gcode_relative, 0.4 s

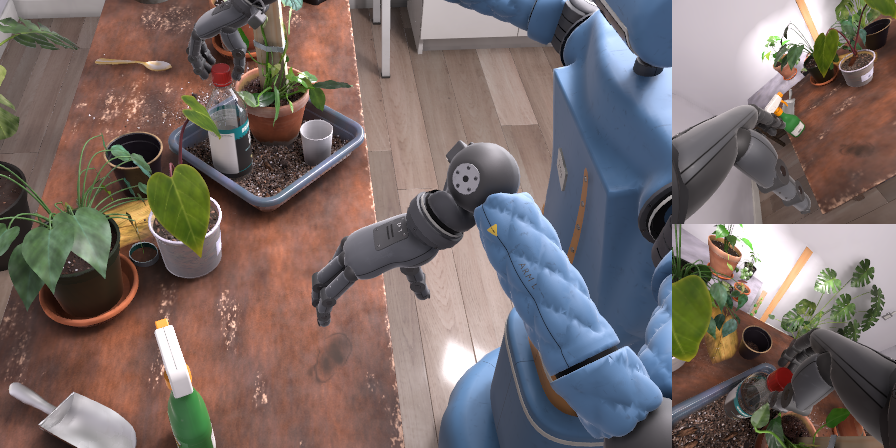R 720 -281 244, 0 0 -100, 97 -26 0, 39, tips 17 19 124, 26 75 124, 6 75 125, -15 75 121. L 501 275 294, 0 0 -100, -100 0 0, 96, tips 17 13 122, 29 -106 123, 6 -107 125, -18 -107 121. Camera 571 849 997, -3 -70 -71, -100 5 -1

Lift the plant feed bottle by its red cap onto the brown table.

T1 G91 G1 X0.0 Y0.0 Z0.0 A0.0 B0.0 C0.0 S26.6
T1 M100 (thumb) 0.1 4.7 0.1
T1 M100 (index) -0.5 -5.2 0.0
T1 M100 (middle) 0.0 -6.4 0.0
T1 M100 (ring) 0.6 -6.3 0.0
